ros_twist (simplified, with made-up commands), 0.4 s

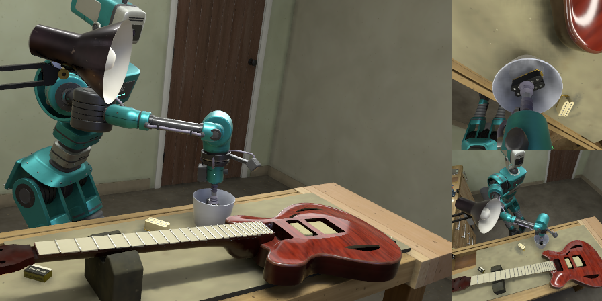R 549 -278 65, 9 -2 -100, 31 -95 4, 0. Camera 905 -1315 540, -30 91 -30, 93 35 13

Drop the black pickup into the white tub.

twist: {linear: {x: 0.001, y: 0.001, z: -0.054}, angular: {x: 0.01, y: 0.00, z: -0.01}}
gripper: {position: 0.040}
